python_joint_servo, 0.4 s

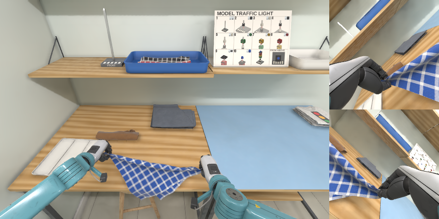R joints 30 38 -63 115 -24 -66 77, 500 -152 900, 49 0 -87, 87 1 49, 0, tips 13 41 125, 20 50 125, 4 48 125. L joints 24 40 -36 101 2 -42 47, 571 252 897, 42 -3 -91, -90 8 -42, 0, tips 16 -38 124, 21 -53 125, 4 -53 124. Torso joints 359. Base. Head 0 34. Camera 139 0 1434, 83 0 -56, 0 -100 0
right.servo_j([0.528, 0.671, -1.098, 1.999, -0.424, -1.147, 1.352])
right.gripper.move(0.000)
right.move_thumb(0.013, 0.041, 0.125)
right.move_index(0.020, 0.050, 0.125)
right.move_middle(0.004, 0.048, 0.125)
left.servo_j([0.423, 0.697, -0.627, 1.756, 0.040, -0.727, 0.823])
left.gripper.move(0.000)
left.move_thumb(0.016, -0.038, 0.124)
left.move_index(0.021, -0.053, 0.125)
left.move_middle(0.004, -0.053, 0.124)
torso.move(0.359)
base.move(0.000, 0.000, 0.000)
head.move(0.001, 0.600)

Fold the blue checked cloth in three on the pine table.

right.servo_j([0.513, 0.636, -1.099, 1.888, -0.505, -1.066, 1.408])
right.move_thumb(0.016, 0.058, 0.119)
right.move_index(0.020, 0.040, 0.121)
right.move_middle(0.004, 0.044, 0.123)
left.servo_j([0.490, 0.649, -0.666, 1.597, 0.068, -0.613, 0.776])
left.move_thumb(0.017, -0.047, 0.120)
left.move_index(0.020, -0.045, 0.122)
left.move_middle(0.004, -0.051, 0.123)
head.move(0.003, 0.600)
